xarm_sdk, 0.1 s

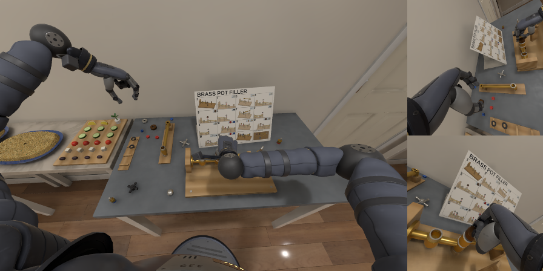R 503 0 117, 33 9 -94, 94 -2 33, 0, tips 21 44 80, 16 54 126, 6 44 75, -10 40 66, -22 39 60. L 541 381 320, 0 0 -100, -71 71 0, 39, tips 15 -19 124, 24 -74 125, 6 -74 125, -10 -40 66, -21 -39 60. Base. Camera 131 14 609, 67 11 -74, 16 -99 0
right.set_servo_cartesian([502.7, 0.2, 116.8, 160.3, -5.2, 90.9])
right.set_gripper_position(0)
right.move_thumb(21.2, 44.3, 80.1)
right.move_index(16.1, 54.2, 126.3)
right.move_middle(5.8, 43.9, 74.8)
right.move_ring(-10.1, 39.8, 66.1)
right.move_little(-22.3, 38.6, 59.6)
left.set_servo_cartesian([540.8, 380.8, 320.2, 180.0, -0.1, -135.1])
left.set_gripper_position(349)
left.move_thumb(14.5, -19.2, 124.4)
left.move_index(24.0, -73.7, 125.5)
left.move_middle(6.3, -73.7, 125.0)
left.move_ring(-10.1, -39.9, 66.3)
left.move_little(-21.1, -38.6, 59.9)
base.move(0.0, 0.0, 0.0)

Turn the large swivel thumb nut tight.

right.set_servo_cartesian([489.7, -14.3, 115.6, 160.6, -5.1, 90.9])
right.move_thumb(22.0, 45.2, 80.6)
right.move_index(16.9, 49.0, 125.0)
right.move_middle(5.8, 43.9, 74.7)
right.move_ring(-10.1, 39.8, 66.0)
right.move_little(-22.3, 38.9, 59.7)
left.set_servo_cartesian([539.2, 380.4, 321.2, 180.0, 0.0, -135.1])
left.set_gripper_position(352)
left.move_thumb(14.6, -19.3, 124.4)
left.move_index(24.0, -73.8, 125.5)
left.move_ring(-10.1, -39.9, 66.2)
left.move_little(-20.8, -38.6, 59.9)
base.move(-0.1, 0.0, 0.0)
